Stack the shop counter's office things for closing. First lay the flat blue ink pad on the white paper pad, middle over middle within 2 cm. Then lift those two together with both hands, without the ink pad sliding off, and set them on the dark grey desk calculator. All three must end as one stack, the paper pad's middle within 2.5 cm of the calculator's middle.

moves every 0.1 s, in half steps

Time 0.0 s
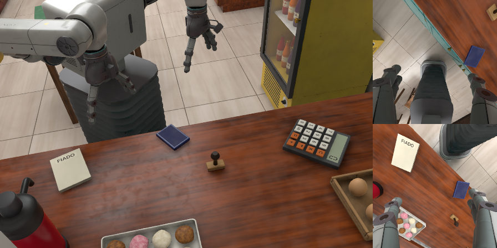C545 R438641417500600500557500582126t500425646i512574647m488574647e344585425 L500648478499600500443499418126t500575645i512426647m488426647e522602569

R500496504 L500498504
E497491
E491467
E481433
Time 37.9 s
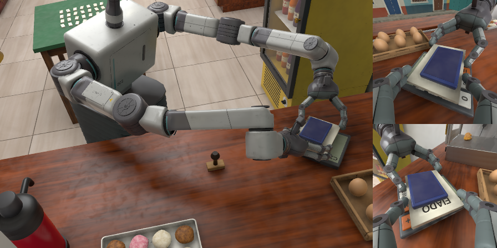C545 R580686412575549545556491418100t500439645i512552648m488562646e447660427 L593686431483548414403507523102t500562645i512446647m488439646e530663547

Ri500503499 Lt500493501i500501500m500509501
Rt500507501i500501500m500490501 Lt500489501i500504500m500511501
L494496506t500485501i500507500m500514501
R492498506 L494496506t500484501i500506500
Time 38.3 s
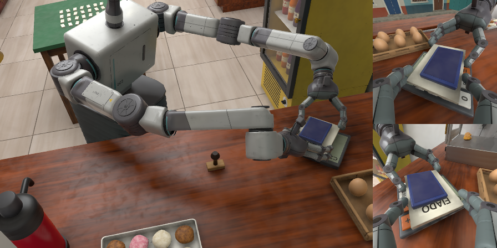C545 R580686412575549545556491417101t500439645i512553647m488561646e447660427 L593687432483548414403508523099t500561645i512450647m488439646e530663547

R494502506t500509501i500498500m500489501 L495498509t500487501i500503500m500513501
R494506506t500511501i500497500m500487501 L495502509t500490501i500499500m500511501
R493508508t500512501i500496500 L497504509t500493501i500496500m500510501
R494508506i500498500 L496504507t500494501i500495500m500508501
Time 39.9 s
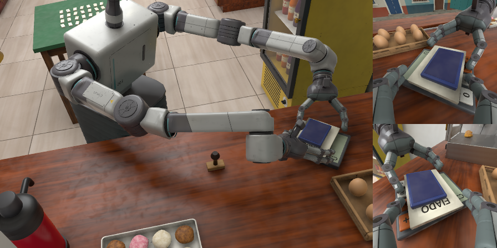C545 R580689412575549545555492417118t500432645i512564647m488570646e448662427 L594689432484548414403507522118t500569645i512436647m488432646e531665549

Ri500504499m500497501 Lt500499501
Rt500501500 Li500498499
hold
Rt500495500i500506500m500504500 Lt500505500i500494500m500495500
R492494506t500493500i500507500m500506500 Lt500506500i500493500m500494500
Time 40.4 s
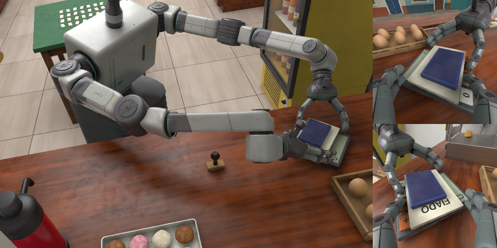C545 R580689412575549545555492417119t500431645i512567647m488568647e448662427 L594689432484548414403507522120t500569646i512432647m488432647e531665549

Rt500493500 L492494506
Rt500497500
R490494505
Rt500501500
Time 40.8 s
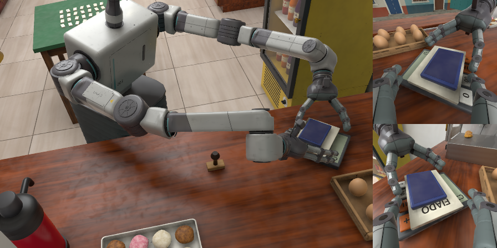C545 R580689412575549545555492417126t500425645i512573647m488573647e448662427 L594689432484548414403507522126t500574646i512427647m488427647e531665549

hold
hold
R492488506 L494488506
R489480502 L493480508
R483468494 L490466511
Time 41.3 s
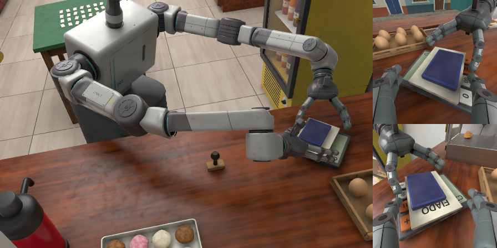C545 R580688412575549545555492417126t500426645i512573647m488573647e447661427 L594688432484548414403507522126t500574646i512427647m488427647e531664549

R476458483 L491456520
R466450469 L492444531
R457450454 L491438544
R449454445 L488438555
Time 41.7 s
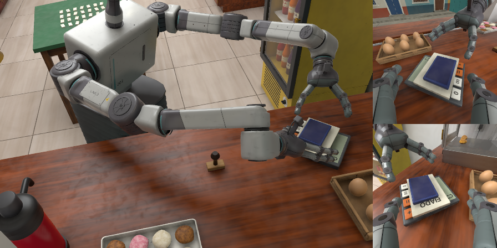C545 R576679406575549545555492417126t500426645i512573647m488573647e445657425 L593678437484548414403508522126t500574646i512427647m488427647e535663558

R449456445 L490442560
R455466457 L491458550
R466474476499500497500e514494513 L493470538
R469486479498500499500e509504510 L494480530e504492518
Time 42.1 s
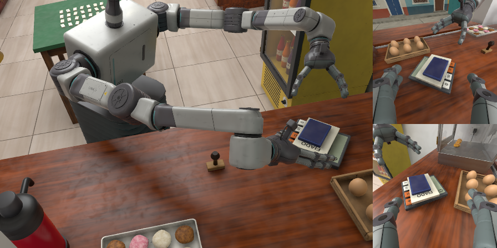C545 R567670394575548545555491417126t500426645i512573647m488573647e447651428 L592667449484548414403508522126t500574646i512427647m488427647e539663570

R470496483e506498506 L495482521
R475492492e500496500 L496484518
R482490498500502500500e497502497
Re499508496
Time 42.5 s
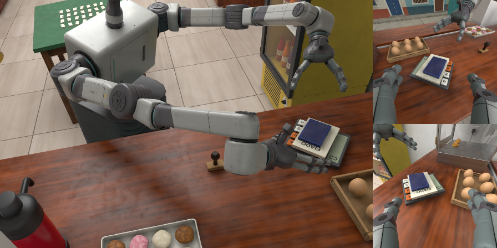C545 R564670390575549545555491417126t500426645i512573647m488573647e448649429 L592665452484548414403508522126t500574646i512427647m488427647e540662574

hold
R489498507
hold
L495496502
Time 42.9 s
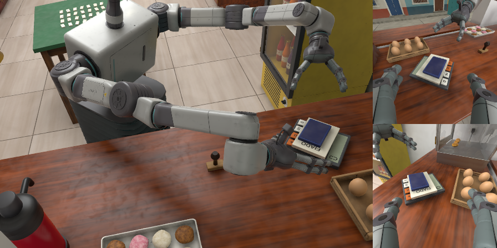C545 R564670390575549545555491417126t500426645i512573647m488573647e448648429 L592665452484548414403508522126t500574646i512427647m488427647e540662574

hold
hold
hold
hold
R487498506 L495496502
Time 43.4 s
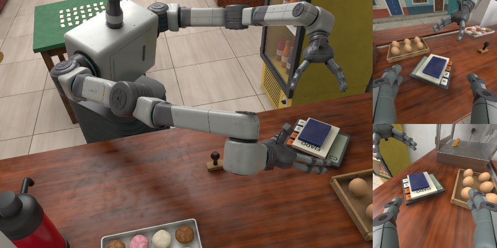C545 R564670390575549545555491417126t500426645i512573647m488573647e448648429 L591665452484548414403508522126t500574646i512427647m488427647e540662574

hold
R489496509
hold
hold
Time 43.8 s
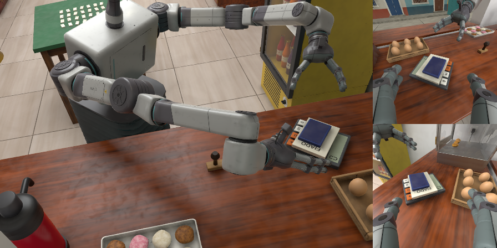C545 R564670390575549545555491417126t500426645i512573647m488573647e448646431 L591665452484548414403508522126t500574646i512427647m488427647e540662574

L496496501
hold
hold
hold
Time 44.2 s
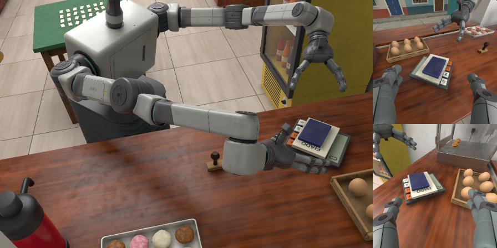C545 R564670390575549545555491417126t500426645i512573647m488573647e448646431 L591665452484548414403508522126t500574646i512427647m488427647e540662574

hold
hold
hold
hold
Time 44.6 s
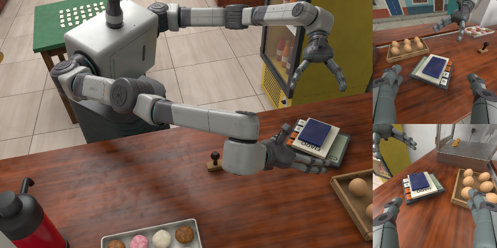C545 R564670390575549545555491417126t500426645i512573647m488573647e448646431 L591665452484548414403508522126t500574646i512427647m488427647e540662574

done
